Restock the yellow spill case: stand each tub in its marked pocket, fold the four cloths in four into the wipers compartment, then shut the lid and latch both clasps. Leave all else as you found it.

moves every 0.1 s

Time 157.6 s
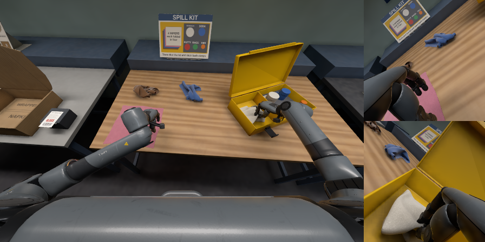C555 R619651366493598517466482592000t515529623i523545623m506545624r486543556e614593251 L467633333500600500495500400050t517486624i527420625m506420624r487459566e395599252 E500555

R504516489496500498500
R503513490497500499500
R502510492
R501505496499500500500
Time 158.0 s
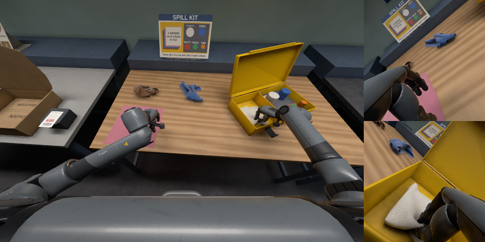C555 R621656362495599514466486593000t515529623i523545623m506545624r486543556e614593249 L467633333500600500495500400050t517486624i527420625m506420624r487459566e395599252 E500555

hold
hold
hold
Rt503514496i500496498m500496497r500500501
R500498501t502505498i501512503m500509500r500499505
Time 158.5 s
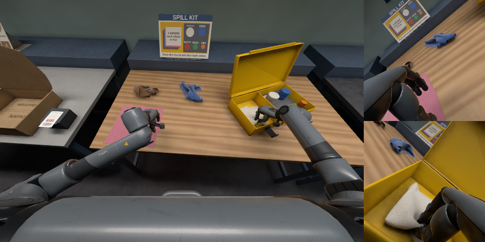C555 R621656362495599513466486593000t515529623i523545623m506546623r486542557e614593249 L467633333500600500495500400050t517486624i527420625m506420624r487459566e395599252 E500555

Rt502495500i502523502m500521501r500498508
R500498501t501490501i503527502m500524502r500500507
Ri502520499m500519501r500499505
R500498500r500499503
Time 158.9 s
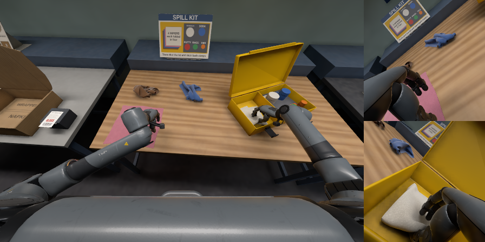C555 R621655362495599513466486593034t517521623i526572625m506572625r487541565e614593249 L467633333500600500495500400050t517486624i527420625m506420624r487459566e395599252 E500555

R500498500r500499502
R500497500
R499494500
R499490500
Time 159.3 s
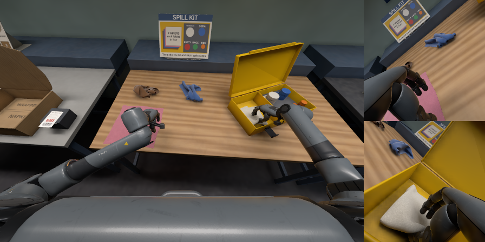C555 R621653362495599513466486593038t517519624i526574625m506574625r487540567e614593249 L467633333500600500495500400050t517486624i527420625m506420624r487459566e395599252 E500555

R500487501
R500485501
R500484501
R500484501
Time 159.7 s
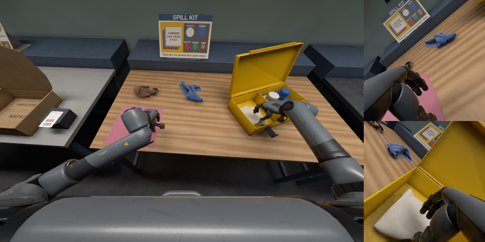C555 R621647363495599513466486593038t517519624i526574625m506574625r487540567e616591248 L467633333500600500495500400050t517486624i527420625m506420624r487459566e395599252 E500555

R500484501
R500485501
R500485501499500499500
R501484501
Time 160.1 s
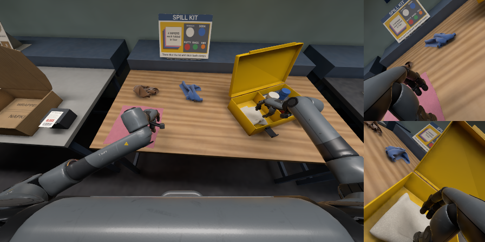C555 R621640363496599512466487593038t517519624i526574625m506574625r487540567e618588248 L467633333500600500495500400050t517486624i527420625m506420624r487459566e395599252 E500555

R501484501499500500500
R502484501499500500500
R503485500498500499500
R503484500498500499500
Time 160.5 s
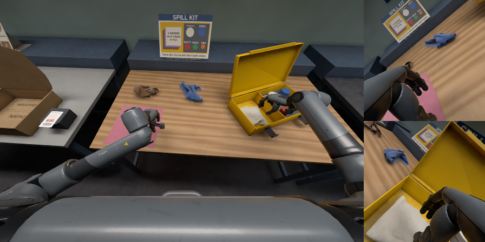C555 R622633363497599510466489593038t517519624i526574625m506574625r487540567e619585248 L467633333500600500495500400050t517486624i527420625m506420624r487459566e395599252 E500555

R503481500497500499500
R504478501497500499500
R505477501496500499500
R506475501496500499500
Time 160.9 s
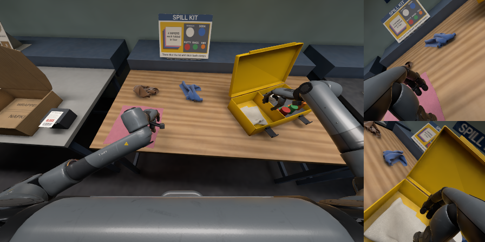C555 R624624363498600505466494594038t517519624i526574625m506574625r487540567e621581250 L467633333500600500495500400050t517486624i527420625m506420624r487459566e395599252 E500555

R506475500496500499500
R506476500496500499500
R504482500497500499500
R503487501498500499500
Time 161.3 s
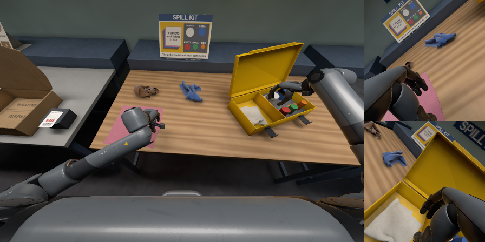C555 R626615363500600501466499594038t517519624i526574625m506574625r487540567e623576253 L467633333500600500495500400050t517486624i527420625m506420624r487459566e395599252 E500555

R501494500
hold
R500500500
hold
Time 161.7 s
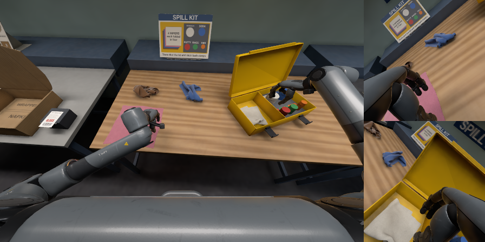C555 R626614363500600500466500594038t517519624i526574625m506574625r487540567e623575254 L467633333500600500495500400050t517486624i527420625m506420624r487459566e395599252 E500555

R499500500t500498500i500502500m500502500 Lt500502500i500498500m500498500
R495500499t500493500i501508500m500508500 L497500501
R489500498500501500500t500492500m500508500 L495500502
R481500498500502500500 L491501503
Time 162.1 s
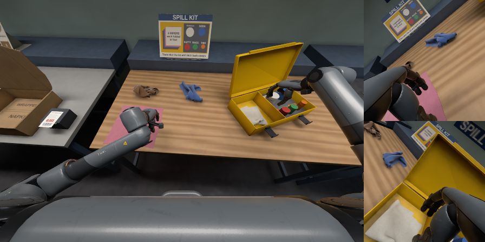C555 R623614363500600500466500594052t517513624i527581625m506581625r487540567e623575253 L466633333500600500495500400053t517488624i527418625m506418624r487459566e395599252 E500555

R474501497500502500500 L488501503
R466501495500503500500 L485501504
R460501495500504500500 L483501506500501500500
R455502494500504500500 L480502507
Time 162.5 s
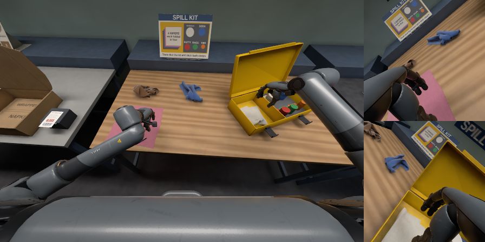C555 R608614361500600500471500596054t516511624i527582625m506582625r487540567e623577250 L459633336500600500494500400053t517488624i527418625m506418624r487459566e392596250 E500555

R451501494500504500500 L477502508
R450501494500505500500 L474502509e488486493
R451501494500505500500 L472503510
R451501494500504500500 L470503511501500500500
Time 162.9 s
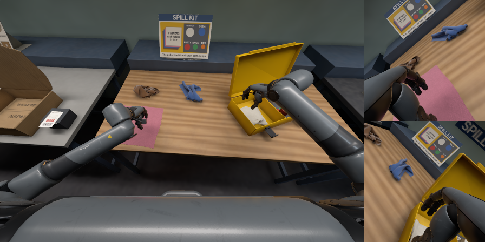C555 R586615358500600500478500598054t516511624i527582625m506582625r487540567e621581250 L448635340500600500494500400053t517488624i527418625m506418624r487459566e387591247 E500555

R451502494500504500500 L470502511501501500500
R451501495500504500500 L470502511
R451501494500504501500 L470502511
R451501494500505501500 L470503510
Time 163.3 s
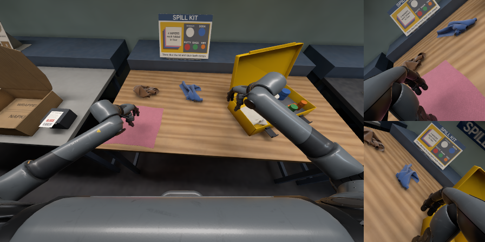C555 R565616356500600500485500599054t517511624i527582625m506582625r487540567e616587255 L434636345500600501493501400053t517488624i527418625m506418624r487459566e383586244 E500555

R451501494500505500500 L470503510
R451501494500504500500 L471502511501501500500
R451502494500504500500 L470503511
R451503495500504500500 L470503511e494488500
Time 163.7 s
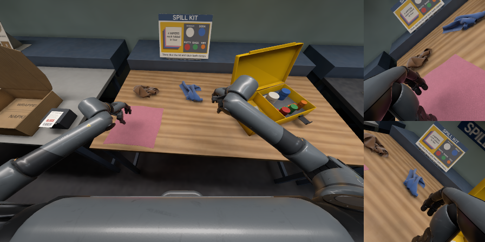C555 R544616353500600500492500600054t517511624i527582625m506582625r487540567e608593264 L421637349500600502492502400053t517488624i527418625m506418624r487459566e381582243 E500555

R451504495500504500500 L470503510e494488501
R451505496501504500500 L470502511
R451507497501503500500e470508522 L471502511501501500500
R452509498500503500500e469506521 L472504510
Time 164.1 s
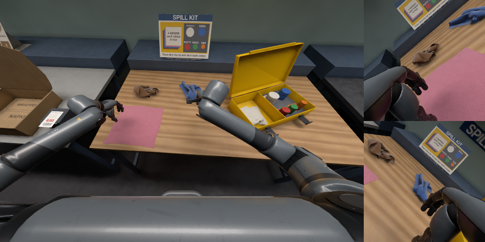C555 R522619352500600501497499600054t517511624i527582625m506582625r487540567e595599274 L408638354500600502491502400053t517488624i527418625m506418624r487459566e379577244 E500555

R452511499500503501500e466507519 L473507509
R453513500500503501500e465508517 L477511508
R453515500501502500500e464506515 L482514506
R454516500501502500500e464505513 L489517504
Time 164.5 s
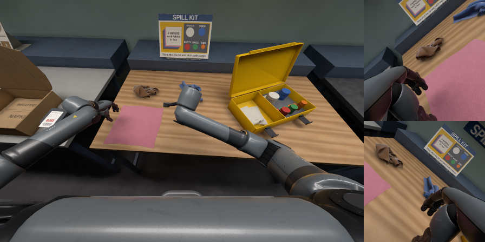C555 R504624351500600501501499600054t516511624i527582625m506582625r487540567e580601282 L400642357500600502491502400053t517488624i527418625m506418624r487459566e379577245 E500555

R453515501501502500500e463503512 L494517502
R454515501501502500500e462501510 L498515501
R453515501501503501500e461499508 L499512501
R453516501501503501500e460498507 L500511500
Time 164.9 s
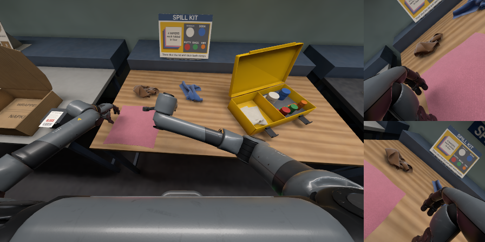C555 R484631352500600501505499600054t517511624i527582625m506582625r487540567e563602287 L398649358500600502491503400053t517488624i527418625m506418624r487459566e381580246 E500555

R454516501501502500500e460496505 L500511499
R456518501501502500500e460495503 L500510500
R460521501501502501500e463494500 L500510500
R471525500 L500508500
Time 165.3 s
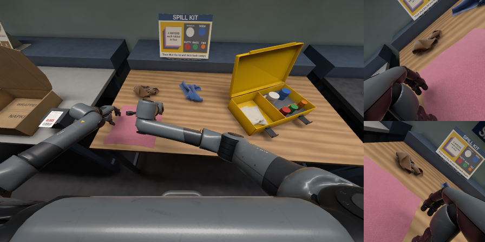C555 R463640352501600502509498600054t517511624i527582625m506582625r487540567e545599288 L398654358500600503491503400053t517488624i527418625m506418624r487459566e382582247 E500555

R482527500e483496500 L501506500
R492525500e493495504 L501505500
R498521501e498497503 L501505500
R500518500e500497503 L500504500
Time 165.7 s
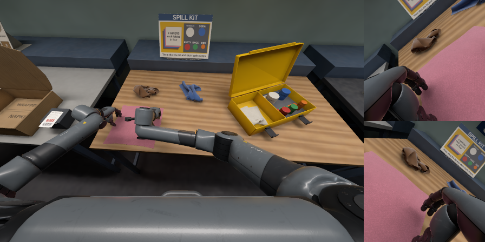C555 R459650352500600503509497600054t517511624i527582625m506582625r487540567e540598289 L398657358500600503491503400053t517488624i527418625m506418624r487459566e383584247 E500555

R500515499e501496505 L500504500
R501512500500501500500e500497503 L500504500
R501509501 L500504500
R500507500 L500504500
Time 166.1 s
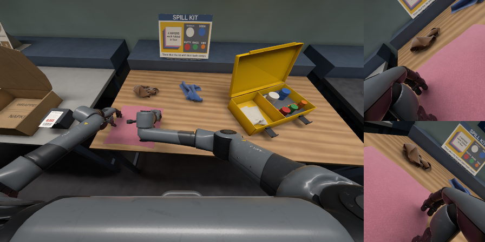C555 R459655353501600503510497600054t517511624i527582625m506582625r487540567e540596290 L398658358500600503491503400053t517488624i527418625m506418624r487459566e383585247 E500555

R500507499 L500504499
R500506499 L500504499
R500506500e501497503 L500504500
R500506500e501495505 L501504500
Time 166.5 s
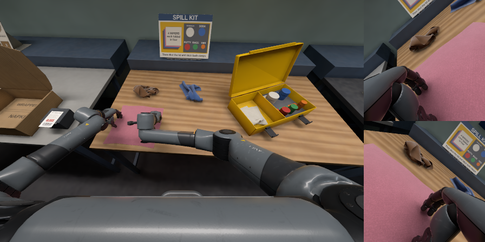C555 R459658352500600503510497600054t517511624i527582625m506582625r487540567e540596290 L398660358500600503491503400053t517488624i527418625m506418624r487459566e384586248 E500555

R501507500e501496504 L501504500
R500506500 L500504500
R500505500 L500503500
R500503500 L500503499
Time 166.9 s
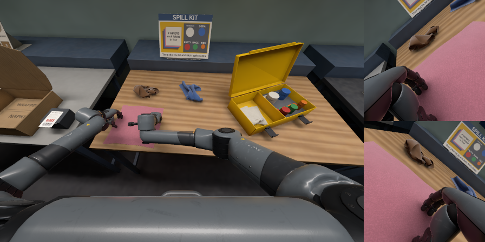C555 R459660353500600503510497600054t516511623i527582625m506582625r487540567e539595291 L398661358500600503491503400054t517488624i527418625m506418624r487459566e384586248 E500555

hold
R500503500t501500500 L499503500
hold
Rt501505500i500497500m500497500 Lt500497500i500503500m500503500
Rt501506500i500495500m500495500 Lt500495500i500505500m500505500
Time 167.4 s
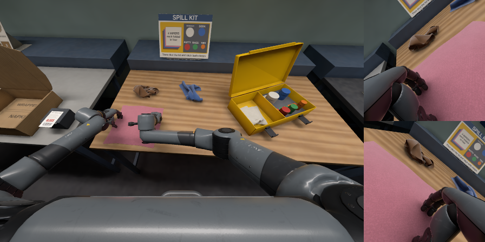C555 R459660353500600502509498600052t516512623i527580625m506580625r487540567e539595291 L398661358500600503491503400052t517488624i527420625m506420624r487459566e384586248 E500555

Rm500495500
Ri500495500m500495500 Li500505500m500505500
Rt500505500i500495500m500495500 Lt500495500i500505500m500505500
Ri499494500m500495500 Li500505500m500505500
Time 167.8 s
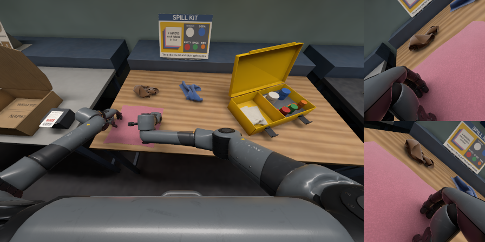C555 R459660353500600502509498600043t517515623i526575625m506575625r487540567e539595291 L398661358500600503491503400043t517485624i526425625m506426624r487459566e384586248 E500555

Rt500505500i499494500m500495500 Lt500495500i500505500m500505500
Ri499494500m500495500 Lt500495500i499505500m500505500
Rt501505500i499494500m500495500 Lt500494500i499505500m500505500
Rt501505500i499494500m500495500 Lt500494500i499505500m500505500
